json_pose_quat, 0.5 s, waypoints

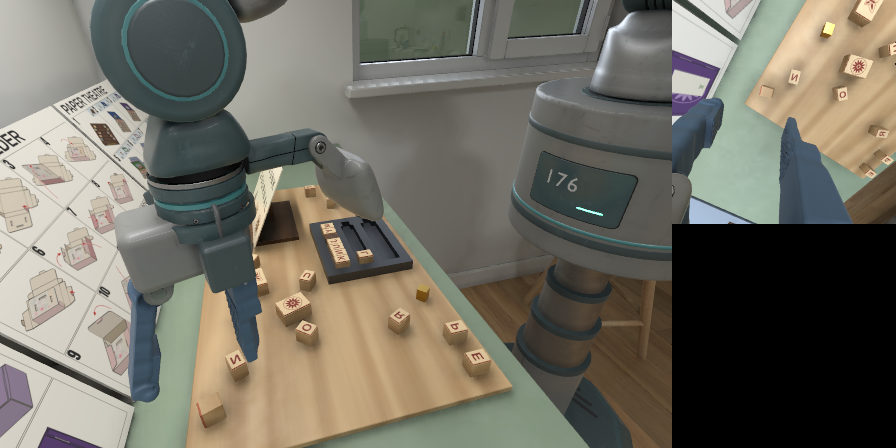R 730 -4 120, 1 0 -100, -100 1 -1, 70. Base. Camera 768 242 381, -44 -74 -51, -84 53 -4
{"arm": {"position": [0.730, -0.004, 0.120], "rotation": [0.003, -0.704, 0.710, -0.001], "gripper": 0.070}, "base": [0.000, 0.000, 0.000]}

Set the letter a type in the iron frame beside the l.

{"arm": {"position": [0.744, -0.007, 0.123], "rotation": [0.003, -0.521, 0.854, 0.002], "gripper": 0.030}}
